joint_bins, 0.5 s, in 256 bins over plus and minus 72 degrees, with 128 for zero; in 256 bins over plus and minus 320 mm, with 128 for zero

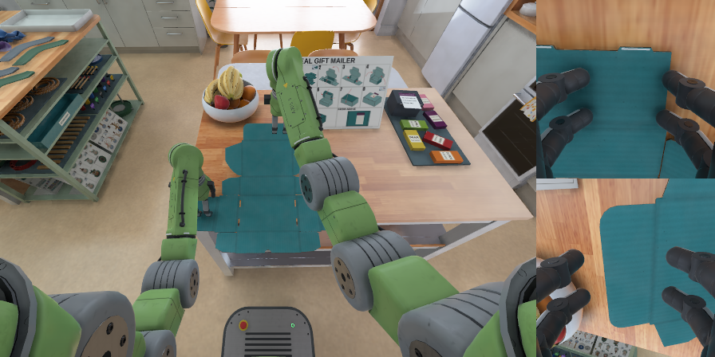R joints -16 43 34 37 136 116 -24, 723 -41 206, 34 0 -94, -94 0 -34, 63, tips 18 -40 146, 18 40 146, -18 39 146, -18 -39 146. L joints 3 -8 48 68 52 -138 -131, 493 222 18, 0 0 -100, 100 0 0, 56, tips 19 36 147, 18 -36 147, -18 -36 147, -18 35 147. Torso joints 795. Base. Head 0 55. Camera 102 -1 732, 57 0 -82, 0 -100 0

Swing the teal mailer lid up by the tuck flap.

128 161 85 106 146 93 146 129 128 128 128 128 128 128 128 128 128 128 128 128 128 128 128 128 128 128 128 112 128 128 128 128 128 128 128 128 128 128 128 128 128 128 128 128 128 128
